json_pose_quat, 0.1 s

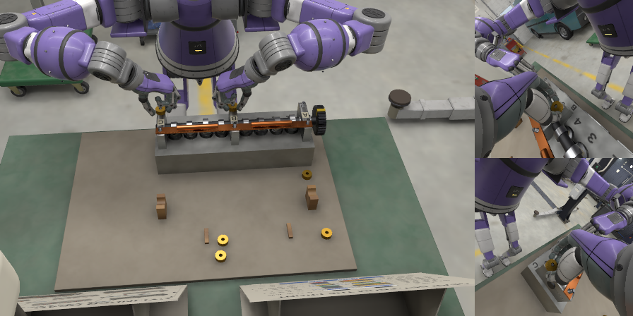R 353 -106 154, 1 -1 -100, -39 92 -1, 26, tips 14 28 124, 24 69 125, 6 68 125, -10 40 63. L 356 84 155, 1 1 -100, 30 95 1, 18, tips 15 -32 124, 23 -66 125, 6 -63 125, -10 -40 63. Base. Camera 1259 5 1001, -65 7 -76, 9 100 1
{"right": {"position": [0.353, -0.106, 0.154], "rotation": [0.003, -0.199, 0.980, -0.004], "gripper": 0.026, "thumb": [0.014, 0.028, 0.124], "index": [0.024, 0.069, 0.125], "middle": [0.006, 0.068, 0.125], "ring": [-0.010, 0.040, 0.063]}, "left": {"position": [0.356, 0.084, 0.155], "rotation": [0.004, 0.153, 0.988, 0.004], "gripper": 0.018, "thumb": [0.015, -0.032, 0.124], "index": [0.023, -0.066, 0.125], "middle": [0.006, -0.063, 0.125], "ring": [-0.010, -0.040, 0.063]}, "base": [0.000, 0.000, 0.000]}

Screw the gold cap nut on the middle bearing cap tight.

{"right": {"position": [0.352, -0.105, 0.154], "rotation": [0.000, -0.438, 0.899, -0.003], "gripper": 0.028, "thumb": [0.015, 0.026, 0.124], "index": [0.024, 0.068, 0.125], "ring": [-0.010, 0.040, 0.065]}, "left": {"position": [0.356, 0.083, 0.155], "rotation": [0.001, 0.396, 0.918, 0.001], "gripper": 0.003, "thumb": [0.016, -0.040, 0.121], "index": [0.023, -0.060, 0.124], "middle": [0.006, -0.059, 0.123], "ring": [-0.010, -0.040, 0.060]}}
